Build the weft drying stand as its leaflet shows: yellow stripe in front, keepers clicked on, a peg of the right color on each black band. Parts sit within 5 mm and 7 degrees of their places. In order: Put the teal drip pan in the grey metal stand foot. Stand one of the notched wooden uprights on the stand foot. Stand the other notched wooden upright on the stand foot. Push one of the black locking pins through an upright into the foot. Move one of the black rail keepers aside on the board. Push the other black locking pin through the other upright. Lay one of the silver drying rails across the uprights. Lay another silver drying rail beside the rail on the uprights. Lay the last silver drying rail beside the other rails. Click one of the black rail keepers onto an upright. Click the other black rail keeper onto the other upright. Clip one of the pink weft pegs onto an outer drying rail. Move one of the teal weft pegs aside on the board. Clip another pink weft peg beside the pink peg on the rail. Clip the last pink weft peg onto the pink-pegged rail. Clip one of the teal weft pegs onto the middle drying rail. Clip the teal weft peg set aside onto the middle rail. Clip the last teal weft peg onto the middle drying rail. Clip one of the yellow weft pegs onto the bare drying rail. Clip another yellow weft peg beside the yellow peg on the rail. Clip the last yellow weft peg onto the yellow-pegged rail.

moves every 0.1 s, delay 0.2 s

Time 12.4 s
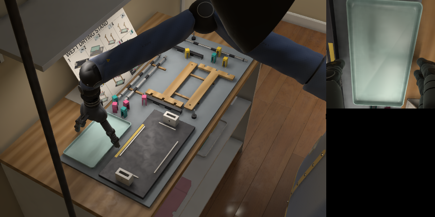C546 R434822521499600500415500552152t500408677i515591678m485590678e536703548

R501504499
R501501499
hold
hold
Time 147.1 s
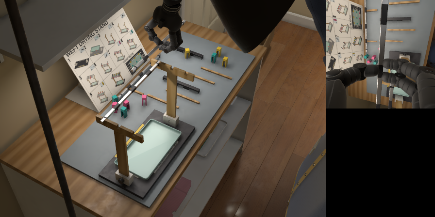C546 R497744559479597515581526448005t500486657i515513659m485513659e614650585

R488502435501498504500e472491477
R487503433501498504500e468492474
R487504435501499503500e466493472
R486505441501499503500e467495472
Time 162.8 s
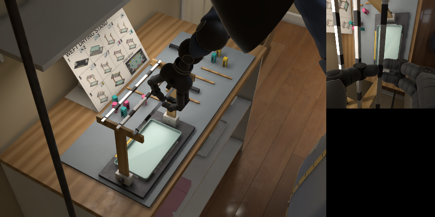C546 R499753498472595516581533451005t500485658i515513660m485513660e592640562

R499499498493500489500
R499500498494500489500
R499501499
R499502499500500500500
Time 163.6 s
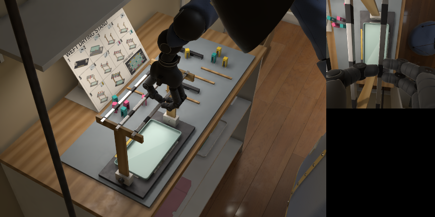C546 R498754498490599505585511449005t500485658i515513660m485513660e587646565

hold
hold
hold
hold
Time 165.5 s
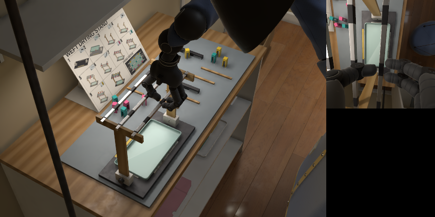C546 R498752498489599505585512449015t500481659i515518660m485518660e588645565

R513475519e531480500
R511480516e525485500
R505490508e512494502
R501496502
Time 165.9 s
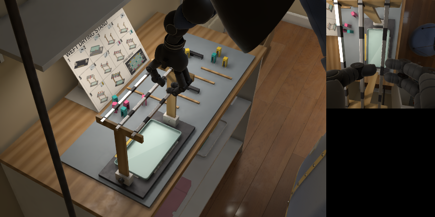C546 R503741505489599504585512449015t500480659i515518660m485518660e599638565

hold
hold
hold
hold
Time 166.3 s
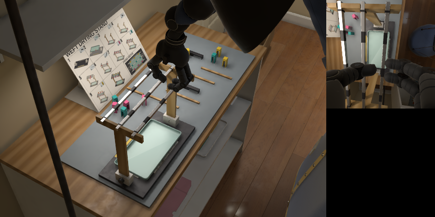C546 R503740507489599505585512449015t500480659i515518660m485518660e602636565

hold
R501499498
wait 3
Rt500497503i500503503m500503503
Rt500483513i500518513m500518513
Rt500459520i500544520m500544520
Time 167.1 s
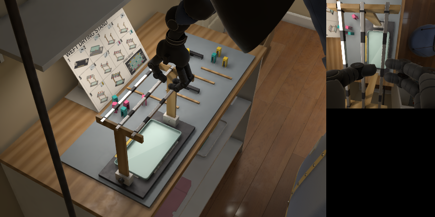C546 R503740507489599505585512449015t500480659i515518660m485518660e602636565

Rt500441515i500559515m500559515
Rt500447505i500553505m500552505
Rt500470499i500531498m500531498
Rt500485497i500514497m500514497
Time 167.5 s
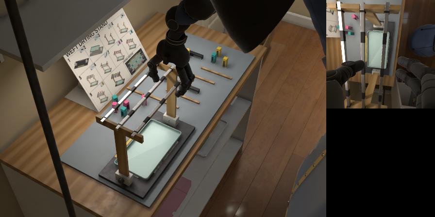C546 R503740507489599505585512449115t500431680i515568682m485569682e602636565

hold
Rt500496498
R502497503499503500500t500508499i500493499m500492499
R504495511499507500500t500512500i500489500m500488500
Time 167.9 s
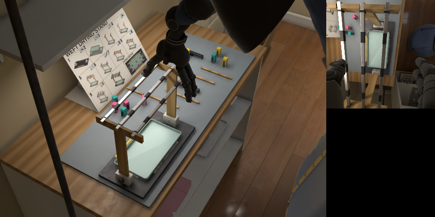C546 R503740507489599505585512449152t500408677i515590679m485590678e602636565

R506494519498509500500t500511499i500489499m500489499
R508495525498509501500t500509499i500489499m500489499
R508496528498509501500t500507500i500489500m500489500
R508496529499509500500t500506500i500488500m500488500e517506516
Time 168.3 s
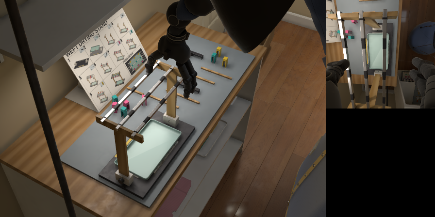C546 R505739512490599504580511442137t500419677i515579679m485579678e605637568

R508496528499509499500t500506500i500488500m500488500e517505514
R508497528499509500500t500507500i500488500m500488500e517507516
R509498529499509500500t500508500i500488500m500488500e517509517
R509499530498509500500t500508500i500488500m500488500e516510517
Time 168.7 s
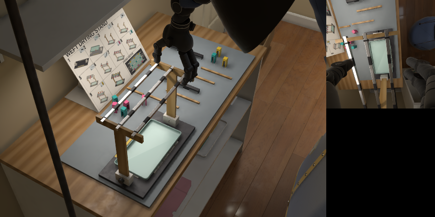C546 R508737524489599502572509431115t500428677i515565678m485565678e613640576

R509500529498509500500t500509500i500488500m500488500
R508502528499510500500t500509500i500488500m500488500
R508503528499510499500t500510500i500488500m500488500
R508504528499510499500t500510500i500488500m500488500
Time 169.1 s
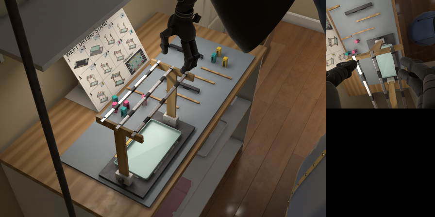C546 R512737537489599500562507422091t500437677i515551678m485550678e621644583

R508505528499511500500t500510500i500488500m500488500e514511513
R508506528499511500500t500511500i500488500m500488500e513510513
R508507527499511499500t500512500i500488500m500488500e511512513
R508510527499512499500t500512500i500494500m500495500e509513514
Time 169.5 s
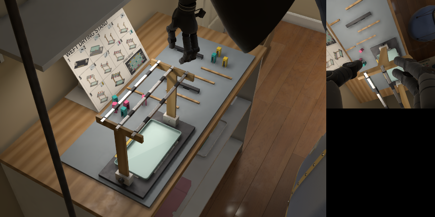C546 R515740550490599499549504413065t500449677i515537678m485536678e626648589

R507513526499512499500t500512500i500495500m500495500e509515514
R507514525500512500500t500512500i500496500m500496500e508515513
R507516523500512499500i500499500m500499500e507516513
R507517522500512499500t500503499i500495499m500496499e505515512
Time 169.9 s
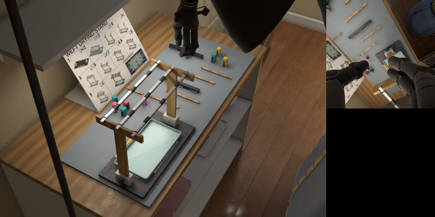C546 R518744562491600498534501406041t500464677i515526678m485527678e631653594

R505519521500512499500t500503500i500499500m500499500e505516513
R505521519500512499500t500504499i500497499m500497499e504516512
R505523518500512499500t500509497i500495498m500494498e503517512
R505523517500511499500t500501500i500499500m500500501e503516511
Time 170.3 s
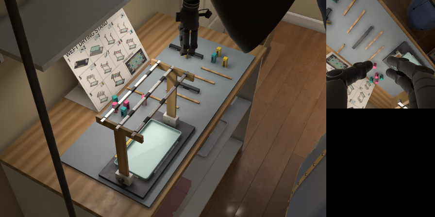C546 R521752573492600499517500401029t500471676i515522678m485523678e634659599

R504524515500511500500t500504499i500497499m500497499e502517511
R504525514500511500500t500498502i500503501m500503501e501517511
R505526513500510499500i500503501e500517510
R504527512500510499500m500503501e499518510
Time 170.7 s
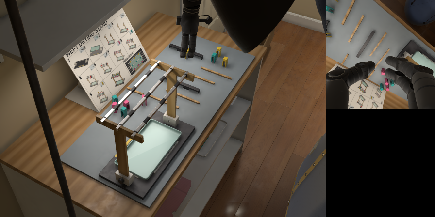C546 R523765581493600499498499400021t500477675i515520677m485520677e635667604

R503527511500509499500e498518509
R503526511500509499500e498517509
R504527510500509499500e498517509
R503527509500508500500e498516508
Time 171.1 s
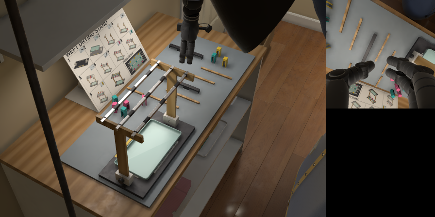C546 R524775587494600499485498401025t500475677i515523678m485522678e634672607

R503528509500508500500
R503528509500508499500
R503529508500508499500
R503528508501508500500
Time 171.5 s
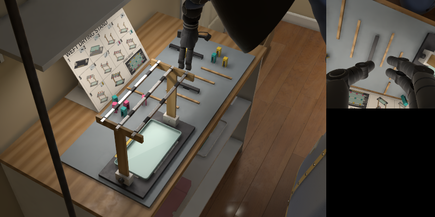C546 R525788592496600499473498404025t500475677i515523678m485523678e633678610

R503528508501508500500e497514505
R503528507500507499500
R503528506500507499500
R502529505500507499500e496528510
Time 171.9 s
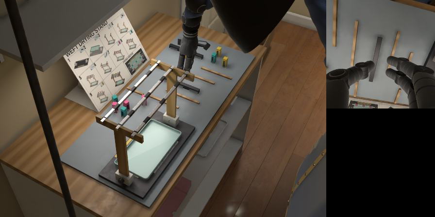C546 R526802596497600500460499408025t500475677i515523678m485523678e631685613

R502528504500507500500e498531511
R502525502500506500500e498524508
R501517501501504500500
hold
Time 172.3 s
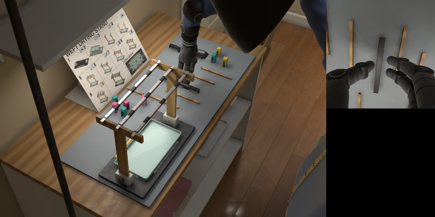C546 R527814598499600499452499412025t500475677i515523678m485523678e630694615

R500499498
R501498498
hold
hold
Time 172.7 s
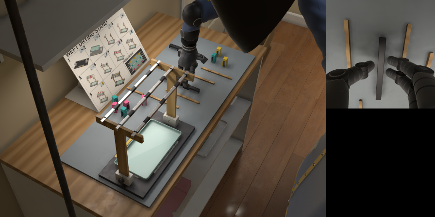C546 R527818599499600500449500414025t500475677i515523678m485523678e629696616

hold
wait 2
R499498499
hold
hold
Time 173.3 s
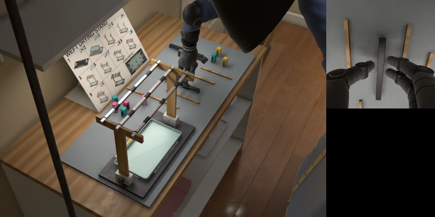C546 R527818599499600500449500414025t500475677i515523678m485523678e629697616

hold
R502505498
R502512497499501500500
R502514497
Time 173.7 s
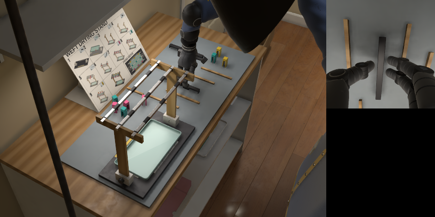C546 R527818599499600500449500414025t500475677i515523678m485523678e628696616

R501510498
R501504498
hold
hold
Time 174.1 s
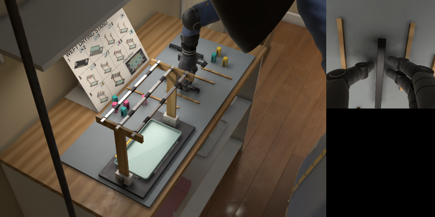C546 R527824598499600499448499415025t500475677i515523678m485523678e628700617

hold
Rt500504500i500496500m500496500
Rt500505500
Rt500505500i500495500m500495500
Rt500505500i500495500m500495500
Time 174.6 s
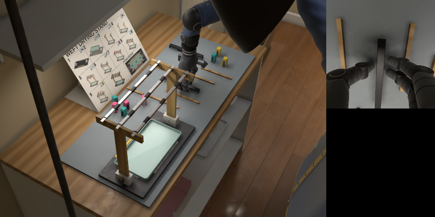C546 R527824598499600499448499415024t500476677i515522678m485522678e628700617

Rt500505500i500495500m500495500
Rt500501500i500499500m500499500
Rt500509496i500494497m500494497
Rt500518491i500487494m500487494
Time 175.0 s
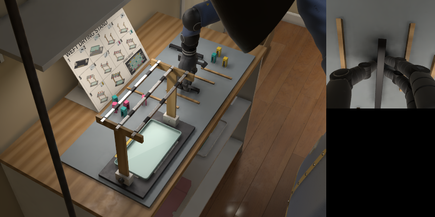C546 R527824598499600499448499415014t500481677i515517678m485517679e628700617

Rt500525488i500481492m500481492
hold
hold
R500488498
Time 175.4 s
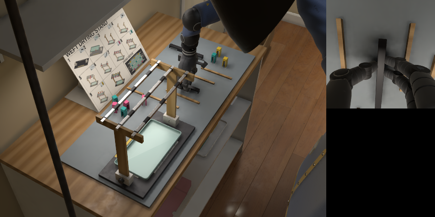C546 R527824598499600499448499415011t500483676i515517677m485517678e628700617

R500476497t500522489
R502462493499500501500e511486498
R505453488498500501500e515482497
R508446481498500501500e517482497
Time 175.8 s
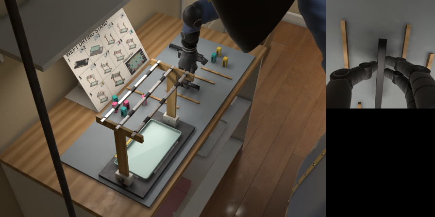C546 R527818598499600499448498415011t500483676i515517677m485517678e629698617

R509443474498500501500e517482497
R509441470498500502500e517481496
R508442469497500501500e514480495
R505443468497500501500e510480493
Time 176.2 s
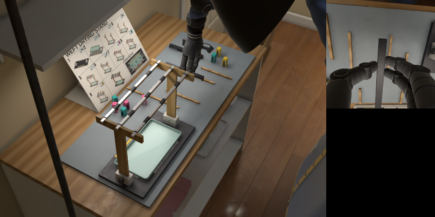C546 R530796589496600496448494415011t500483676i515517677m485517678e637690615

R502444466497500501500e506480492
R499445463497500502500e503480491
R497446461496499502500e501480491
R493450458496499502500e495480490
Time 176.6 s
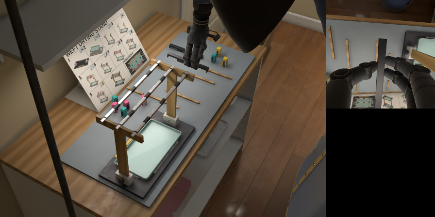C546 R532772576492599493448490415011t500484676i515517677m485517678e642681612

R489452455496500502500e491477487
R485457451496500502500e492463478
R483463449496499503500e493457472
R480469447496499503500e488468477
